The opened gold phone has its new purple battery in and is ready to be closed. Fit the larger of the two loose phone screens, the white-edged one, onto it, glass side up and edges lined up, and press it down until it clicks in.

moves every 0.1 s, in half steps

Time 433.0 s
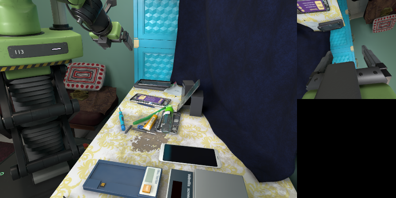C525 R472538447522558578403502526094e445445391

R496500500
R499502491497498499500
R505506478495494496500
R513512459491490494500
R521520442485486491500
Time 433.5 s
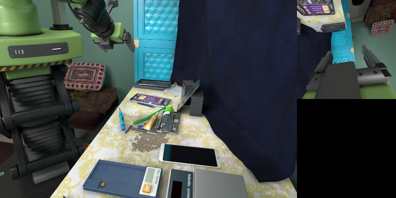C525 R474540440520561577402506521094e444445390

R528524427481482488500
R532526415479478485500
R534530406476476484500
R535532404473474483500
R538532406473472483500
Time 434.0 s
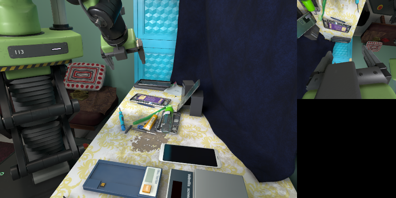C525 R483546419514572567402520499094e445448387

R538532406472472482500
R538534406470470481500
R538534406469470479500
R539536408466468479500
R539538408465466477500
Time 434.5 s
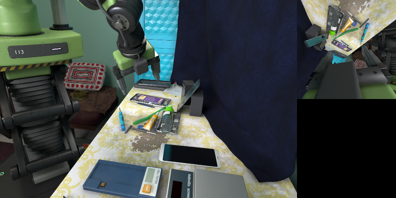C525 R496556391511588547413532461094e448458385

R540538412464462475500
R539538415462462476500
R537536423461462475500
R537536430460460473500
R536534440460460473500
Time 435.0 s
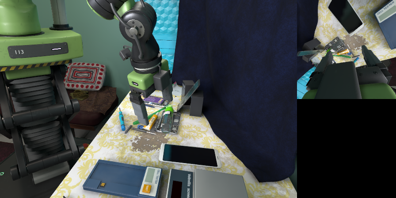C525 R507566369520596521442528424094e453469387

R534532449461460475500e524558520
R530532458461460475500
R528532466460460473500
R522526475464466475500
R517518485470472481500
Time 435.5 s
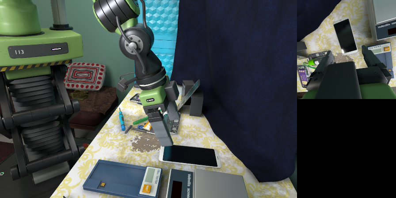C525 R516573359537593498476508403094e459476393

R509512495477480486500
R503508498485486491500
R498504501492492495500
R496502500
R495500503499500498500
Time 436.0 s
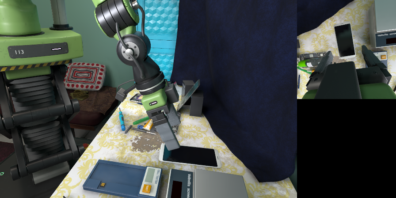C525 R517575358542590494485500401094e460478397

hold
hold
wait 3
R493498504
hold
hold
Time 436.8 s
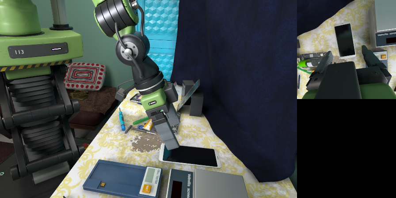C525 R517575358543590493485500401094e461477397

R497502502500500500493
R515514502
R533530503
R538542505
R531546504500500500500
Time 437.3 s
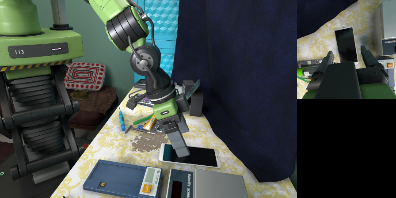C525 R524581358542590493485500401087e460486395

R515540505
R499530506
R493518507
R491510508
hold
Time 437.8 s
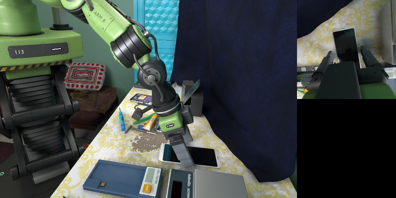C525 R527589358542590494485500401087e457498392

hold
hold
R491500508502498499500
R491502508502498499473
hold
R488502507500500500500
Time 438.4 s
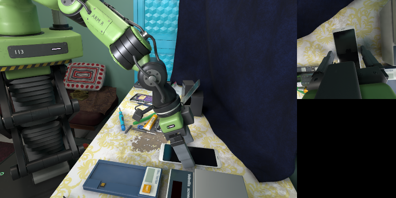C525 R528589358543590494485501401087e456500390

hold
hold
hold
R488500515
R489492516
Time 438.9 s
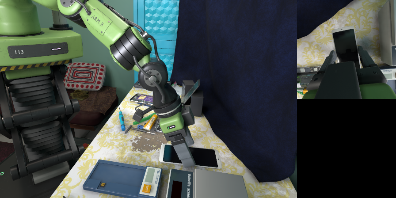C525 R528589357542590494485500401073e456501390

R487480517
R486456516
R482440520497500499500
R472436538497502499500
R463442554500506500500
